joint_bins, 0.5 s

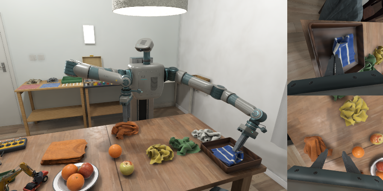R joints 122 54 -119 136 101 -76 16, 429 -260 188, 0 0 -100, 87 -50 0, 60. L joints 75 36 -79 37 111 -83 -4, 763 366 31, 0 -50 -87, 0 -87 50, 4. Torso joints 630. Base. Camera 1499 -474 712, -91 28 -32, 29 96 0

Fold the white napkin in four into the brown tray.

128 128 128 128 128 128 128 120 132 129 122 138 119 131 139 56 128 128 128 128
